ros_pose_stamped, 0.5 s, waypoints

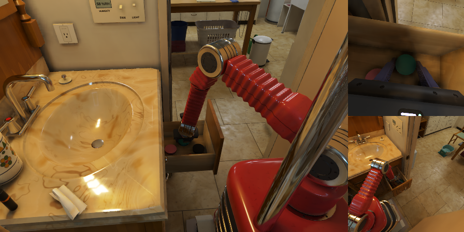R 566 301 526, 51 0 -86, 0 -100 1, 67. Camera -305 417 1440, 77 -5 -64, -7 -100 -1
pose: {position: {x: 0.5660, y: 0.3013, z: 0.5262}, orientation: {x: 0.964, y: 0.000, z: 0.266, w: 0.003}}
gripper: {position: 0.0668}

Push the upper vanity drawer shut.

pose: {position: {x: 0.5659, y: 0.3005, z: 0.5231}, orientation: {x: 0.964, y: 0.000, z: 0.267, w: 0.000}}
gripper: {position: 0.0808}
